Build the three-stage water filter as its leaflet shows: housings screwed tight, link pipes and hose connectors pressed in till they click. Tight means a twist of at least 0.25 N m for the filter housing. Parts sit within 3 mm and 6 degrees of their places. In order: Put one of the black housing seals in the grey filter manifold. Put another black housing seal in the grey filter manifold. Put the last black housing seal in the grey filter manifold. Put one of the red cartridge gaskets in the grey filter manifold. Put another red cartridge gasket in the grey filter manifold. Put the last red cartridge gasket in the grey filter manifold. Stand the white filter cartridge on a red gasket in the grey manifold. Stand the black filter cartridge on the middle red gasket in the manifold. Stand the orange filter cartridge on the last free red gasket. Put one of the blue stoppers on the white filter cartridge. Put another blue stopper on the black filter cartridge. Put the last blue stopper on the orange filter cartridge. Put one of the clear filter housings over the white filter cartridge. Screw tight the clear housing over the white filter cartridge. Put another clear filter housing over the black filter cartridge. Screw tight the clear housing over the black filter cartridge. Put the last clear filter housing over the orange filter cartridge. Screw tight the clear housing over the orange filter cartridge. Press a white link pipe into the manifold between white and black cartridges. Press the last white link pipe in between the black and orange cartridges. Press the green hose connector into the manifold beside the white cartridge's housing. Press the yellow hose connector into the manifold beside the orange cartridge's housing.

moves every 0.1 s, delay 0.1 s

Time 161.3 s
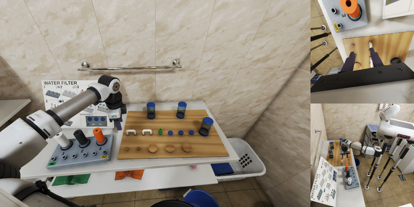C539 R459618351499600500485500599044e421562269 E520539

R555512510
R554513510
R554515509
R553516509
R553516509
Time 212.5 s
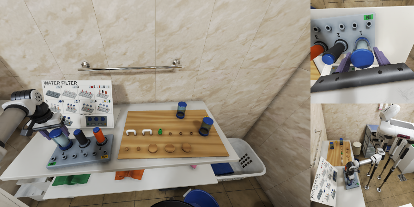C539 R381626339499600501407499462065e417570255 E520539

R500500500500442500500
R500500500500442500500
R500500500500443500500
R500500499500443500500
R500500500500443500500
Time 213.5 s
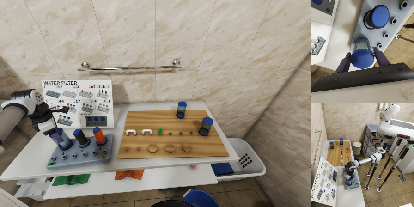C539 R381625339499600501570501428065e417566255 E520539

R500500500500500500482
hold
hold
hold
hold
hold
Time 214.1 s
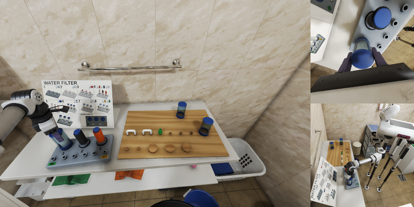C539 R381625339499600501571501430056e417566255 E520539

R500500500500504500500
R500500500500523500500
R500500500500544500500
R500500500500555500500
R500500500500557500500
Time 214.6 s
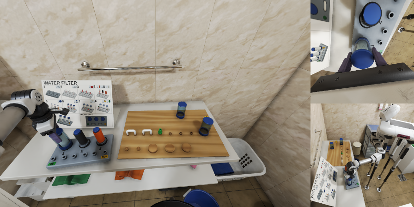C539 R381625339499600501545501411056e417566255 E520539

R500500500500557500500
R500500500500557500500
R500500500500558500500
R500500500500558500500
R500500500500557500500
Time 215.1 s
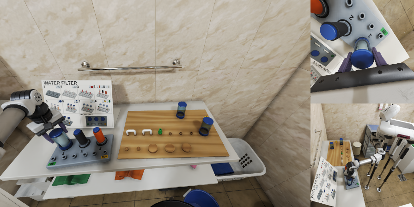C539 R381626339499600501446501416056e417569254 E520539

R500500501500557500500
R500500501500557501500
R500500501500557501500
R500500501500557501500
R500500501500558501500
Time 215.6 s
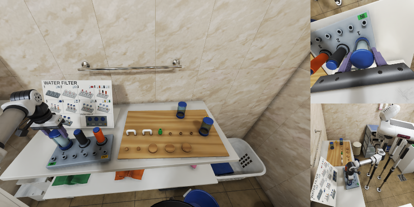C539 R381626339499600501400499504056e417571254 E520539

R500500501500558501500
R500500501500557501500
R500500501500557501500
R500500501500558501500
R500500501500558501500
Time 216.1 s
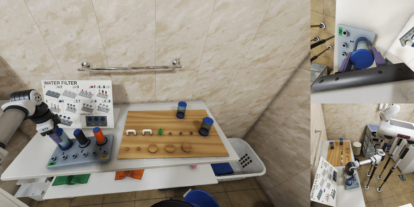C539 R381626339500600501453499588056e416572255 E520539

R500500501500557501500
R500500501500557501500
R500500500501553501500
R500500500501534501500
R500500500501513500500
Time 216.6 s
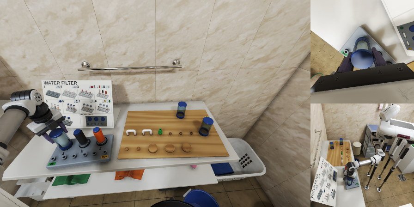C539 R381626339499600501551500586056e416573255 E520539

hold
R500500500500500500500
hold
R500500500500500500514
R500500500500500500509
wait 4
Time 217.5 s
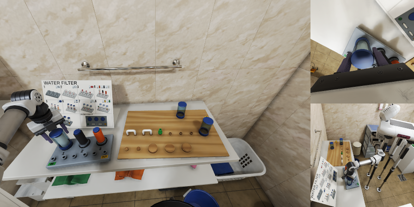C539 R381626339499600501561500579065e416573255 E520539

R500500500500496500500
R500500500500477500500
R500500500500457500500
R500500500501446500500
R500500500501444500500
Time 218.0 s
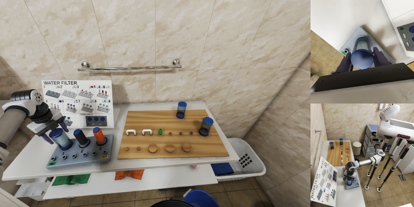C539 R381626339499600501533500594065e416573255 E520539

R500499500500443500500
R500499500500443500500
R500500500500443500500e500501500
R500501500500444500500
R501500500500444500500
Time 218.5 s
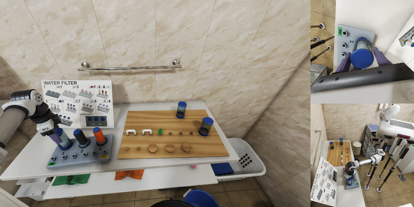C539 R381626339499600501436498577065e416571254 E520539

R500499500501444500500
R500500500501443500500
R500501500500443500500
R500500500500444500500
R500500500500444500500
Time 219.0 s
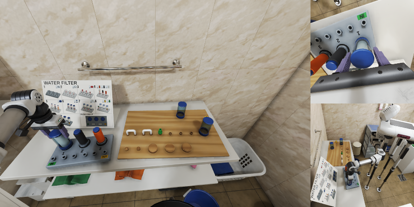C539 R381626339499600501401499485065e417570255 E520539

R500500500501443500500
R500500500501443500500
R500500500500443500500
R500500500500444500500
R500500500500444500500
